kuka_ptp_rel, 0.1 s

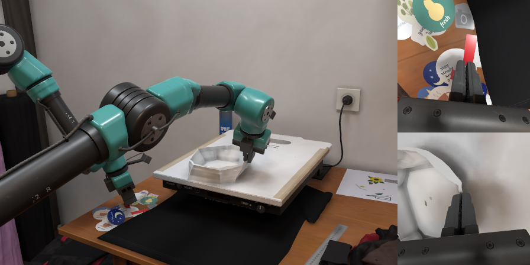R joints -5 67 35 -2 58 -14, 902 -181 192, 33 33 -89, 31 -92 -23, 2. L joints -8 51 111 -73 15 52, 673 111 46, 26 -12 -96, -40 -92 1, 2. Camera -8 -841 602, 70 66 -29, 68 -73 -3

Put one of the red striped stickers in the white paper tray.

R: GRIP(4.3)
L: PTP_REL {A1 -0.30, A2 -0.17, A3 -0.51, A4 2.26, A5 0.37, A6 -2.07}
L: GRIP(4.5)
